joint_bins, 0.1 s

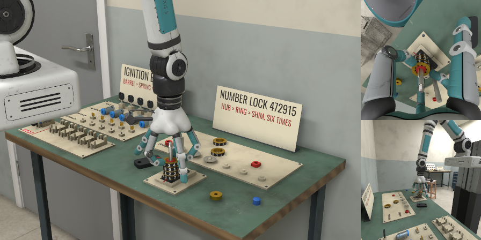R joints -2 45 124 1 11 2, 454 17 52, 0 0 -100, 100 0 0, 38, tips 0 -27 132, 100 -32 140, 16 22 132, -16 22 132, -90 -29 145. Torso joints 869. Base. Camera -225 -894 593, 58 74 -35, 78 -62 -1

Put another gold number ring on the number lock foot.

128 121 131 128 132 128 74 128 128 128 130 127 126 128 128 128 128 128 128 124 127 126 128 128 128 128
